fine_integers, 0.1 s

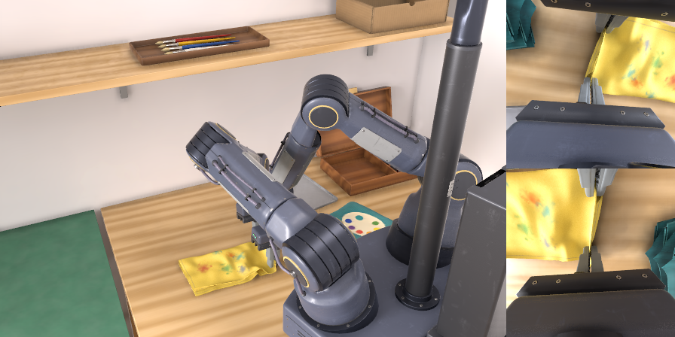R 380 43 20, 2 3 -100, -20 -98 -3, 3. L 474 10 20, -21 9 -97, 20 98 5, 3. Base. Camera -443 749 962, 68 -53 -51, -63 -78 -2
38013,4345,1966,-30976,3146,-342,295,47426,983,2019,-2909,-29012,-1036,256,0,0,0

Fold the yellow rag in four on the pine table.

38065,5782,5695,-31217,3140,-2049,0,47881,3376,5551,-2968,-29003,-505,0,-3,3,-4
